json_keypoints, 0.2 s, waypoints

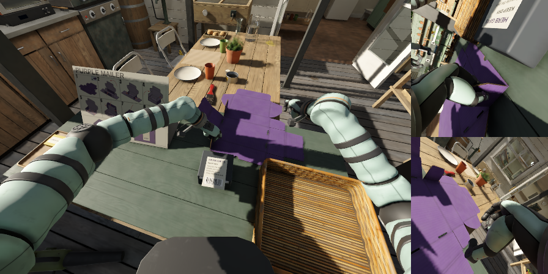R 576 -320 151, 22 -3 -97, 97 3 22, 28, tips 13 11 90, 13 67 91, 5 37 63. L 546 -34 49, 23 -8 -97, 29 96 -1, 0, tips 13 -33 104, 18 -42 106, 3 -44 105. Base. Head 0 45. Camera 132 -1 578, 63 0 -78, 0 -100 0
{"right": {"points": [549.6, -316.1, 268.4, 552.8, -320.3, 146.2, 599.7, -318.9, 156.8], "thumb": [12.8, 11.3, 90.4], "index": [13.0, 67.4, 91.3], "middle": [5.0, 36.5, 62.5]}, "left": {"points": [518.7, -24.1, 165.4, 549.4, -24.2, 49.0, 543.5, -43.3, 49.2], "thumb": [12.6, -33.4, 103.8], "index": [17.5, -42.4, 105.5], "middle": [3.3, -44.1, 104.5]}, "base": [0.0, 0.0, 0.000], "head": [-0.001, 0.780]}

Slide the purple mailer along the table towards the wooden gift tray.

{"right": {"points": [549.7, -316.0, 268.5, 552.8, -320.2, 146.2, 599.8, -318.8, 156.8], "thumb": [12.7, 11.3, 90.3], "index": [12.8, 67.4, 91.2], "middle": [5.0, 37.2, 62.6]}, "left": {"points": [532.4, 5.7, 165.8, 563.0, 5.9, 49.4, 556.6, -13.0, 49.4], "thumb": [17.1, -61.5, 88.7], "index": [15.5, -21.4, 94.8], "middle": [3.7, -35.8, 100.0]}, "head": [0.001, 0.779]}
